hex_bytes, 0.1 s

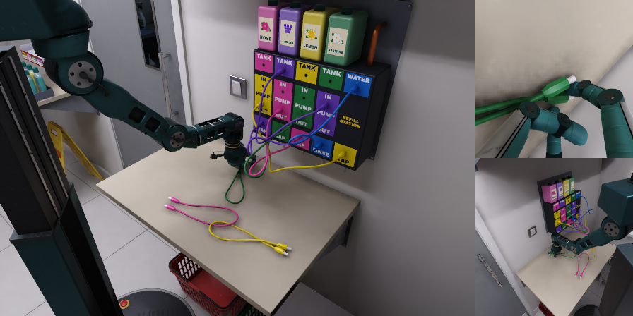R 12 805 1137, 32 82 47, 45 -57 68, 38, tips 0 29 106, 22 13 152, -22 13 152. Base. Camera 1713, -1 56 83, 100 2 0

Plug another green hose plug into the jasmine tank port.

7B27F57F98037E0825C1180080080080080080080D807808800800800
